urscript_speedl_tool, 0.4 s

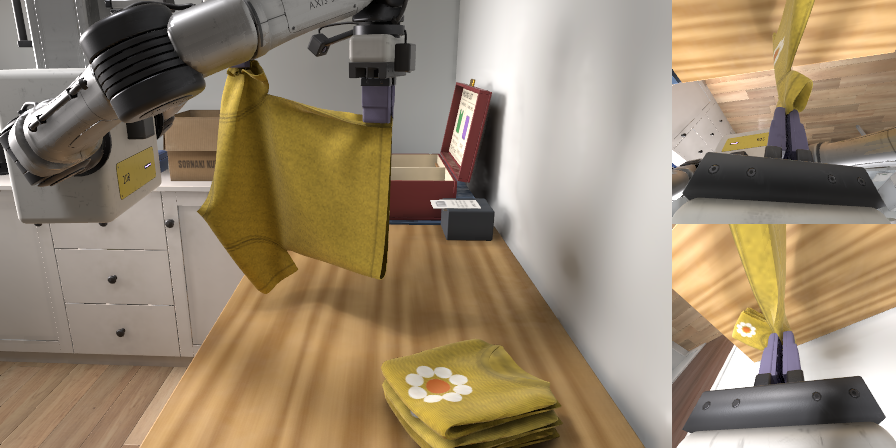R 58 78 749, 0 100 0, 39 0 92, 4. L -148 3 838, 0 100 0, -39 0 -92, 3. Base. Camera 427, 0 31 95, 100 1 0

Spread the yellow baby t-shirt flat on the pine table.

speedl(in_tool([0.003, 0.008, 0.001, 0.00, 0.00, -0.12]), a=5) # right
rq_move(255) # right
speedl(in_tool([-0.004, 0.019, -0.001, 0.00, 0.00, -0.13]), a=5) # left
rq_move(255) # left
set_base([0.000, 0.000, 0.000])
